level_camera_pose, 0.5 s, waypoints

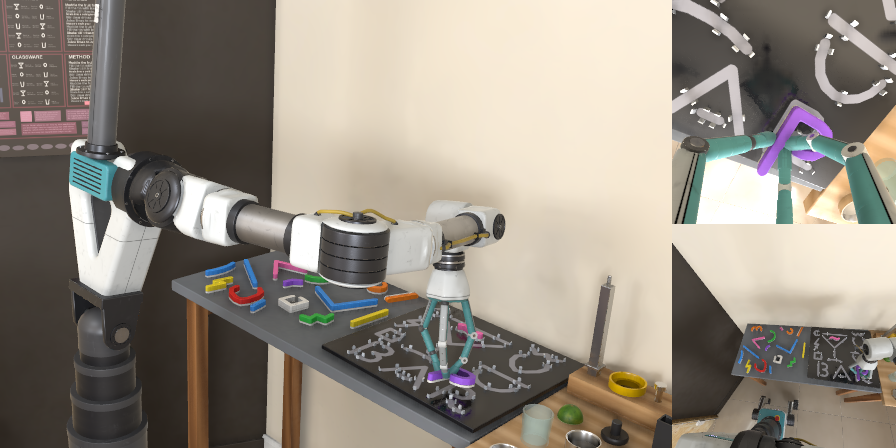R 247 779 1430, 4 98 -18, 67 -16 -73, 5, tips 0 -16 199, 4 3 199, -4 3 198. Base. Camera 833, 2 32 95, 100 -5 0
R562695607504598482567484427005t500500500i500500500m500500500 B500500500

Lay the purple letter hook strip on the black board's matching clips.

R563697607512599496568489428011t500518494i482484490m517487491
